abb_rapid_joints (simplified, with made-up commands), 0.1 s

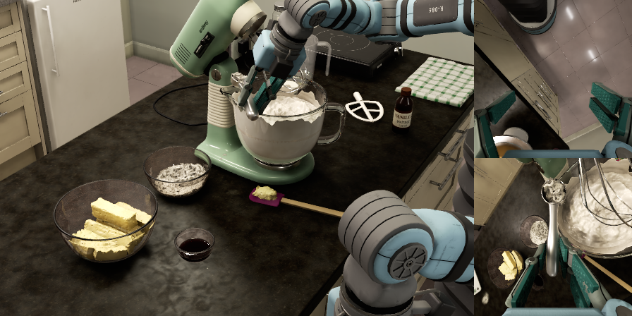R joints 12 64 115 44 -103 -61, 372 -491 221, 27 -36 -89, -93 16 -35, 23. L joints 69 0 46 0 -115 0, 551 212 230, 0 0 -100, 0 100 0, 120. Torso joints 415. Camera 826 568 809, -31 -79 -53, -93 37 0
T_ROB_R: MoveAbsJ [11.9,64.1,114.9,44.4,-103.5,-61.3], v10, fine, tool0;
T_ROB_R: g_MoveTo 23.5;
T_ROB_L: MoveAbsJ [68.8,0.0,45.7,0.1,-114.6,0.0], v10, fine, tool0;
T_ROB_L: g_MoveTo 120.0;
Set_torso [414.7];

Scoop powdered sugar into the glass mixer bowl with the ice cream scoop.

T_ROB_R: MoveAbsJ [3.8,69.9,121.2,43.4,-95.9,-46.8], v400, fine, tool0;
T_ROB_R: g_MoveTo 0.9;
T_ROB_L: MoveAbsJ [68.7,0.0,45.7,0.0,-114.5,0.0], v10, fine, tool0;
